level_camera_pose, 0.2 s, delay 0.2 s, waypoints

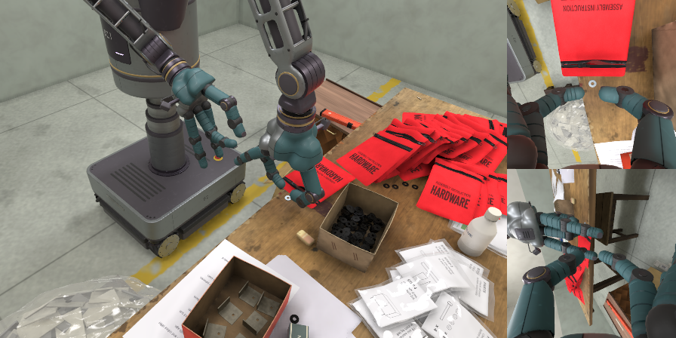R -26 603 851, 69 47 -55, -36 88 29, 29, tips 0 -30 231, 37 164 207, 0 28 235, -37 164 206. L 126 666 690, 4 100 7, 64 3 -77, 27, tips 0 29 208, 37 -164 207, 0 -26 210, -37 -164 206. Camera 691, 3 65 76, 100 -5 0
R493651463569547445464588529029t500500500i500500500m500500500r500500500 L531666423504600507564503423027t500500500i500500500m500500500r500500500

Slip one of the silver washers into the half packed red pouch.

R493650463569547445463588529030m500500499 L531667422506600507566501425027r500499500
